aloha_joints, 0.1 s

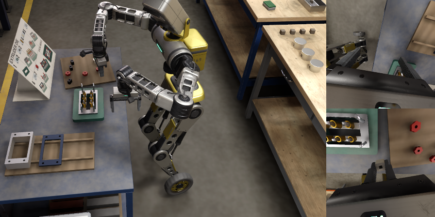R joints 95 38 -93 111 -86 89 -110, 399 -124 119, -1 -1 -100, 4 -100 1, 23. L joints 113 63 -101 122 104 -93 137, 360 242 180, 0 0 -100, 98 -21 0, 110. Torso joints 412. Base. Camera 646 1340 1320, -28 -65 -71, -94 34 6
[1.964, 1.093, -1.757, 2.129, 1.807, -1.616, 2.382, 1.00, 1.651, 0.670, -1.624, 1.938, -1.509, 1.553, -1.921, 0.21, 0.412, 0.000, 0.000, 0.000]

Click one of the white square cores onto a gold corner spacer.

[1.964, 1.094, -1.757, 2.129, 1.808, -1.615, 2.381, 1.00, 1.644, 0.473, -1.610, 1.735, -1.505, 1.553, -1.838, 0.00, 0.412, 0.000, 0.000, 0.000]
